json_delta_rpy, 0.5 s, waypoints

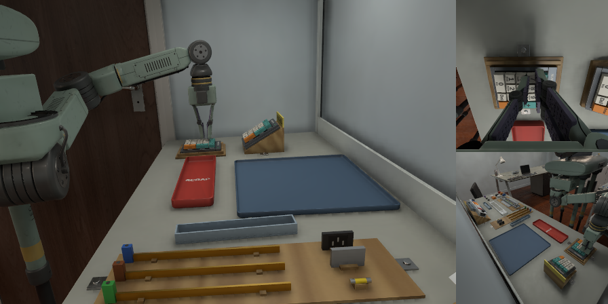R 549 426 57, 0 0 -100, 100 -6 0, 10. Base. Camera 561 -579 288, 5 96 -29, 100 -7 -6

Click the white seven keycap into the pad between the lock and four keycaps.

{"arm": {"position": {"x": -10.3, "y": -23.7, "z": 50.7}, "rotation": {"roll": 0.0, "pitch": -0.1, "yaw": 0.0}, "grip": 0.61}, "base": {"forward": 0.1, "left": 0.0, "turn_left": 0.0}}
